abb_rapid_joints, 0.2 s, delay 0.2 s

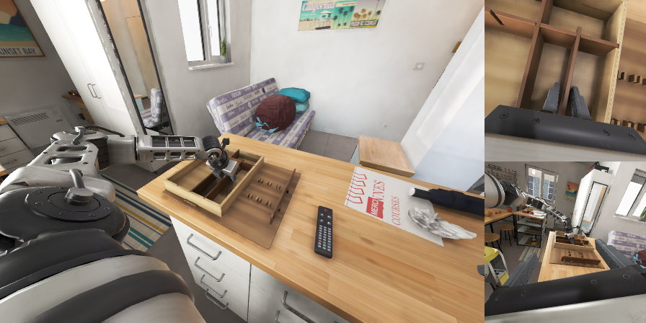R joints 34 26 -7 101 -64 87 -73, 417 -97 284, -12 99 -7, 90 14 42, 110. L joints 45 80 -62 102 -120 54 42, 468 446 34, 46 10 -88, 21 -98 0, 22. Torso joints 480. Base. Camera 106 59 472, 62 55 -56, 67 -75 0
T_ROB_R: MoveAbsJ [34.3,25.6,-6.5,101.4,-64.1,87.1,-73.5], vmax, fine, tool0;
T_ROB_R: g_MoveTo 110.0;
T_ROB_L: MoveAbsJ [45.4,79.7,-61.8,102.3,-119.5,53.9,42.4], vmax, fine, tool0;
T_ROB_L: g_MoveTo 22.3;
Set_torso [480.3];
Set_base [0.0,0.0,0.0];

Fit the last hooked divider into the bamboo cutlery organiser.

T_ROB_R: MoveAbsJ [34.3,25.7,-6.5,101.5,-64.1,87.1,-73.5], vmax, fine, tool0;
T_ROB_L: MoveAbsJ [46.4,81.2,-60.8,104.1,-118.1,55.8,42.1], vmax, fine, tool0;
Set_base [-0.2,0.0,0.0];
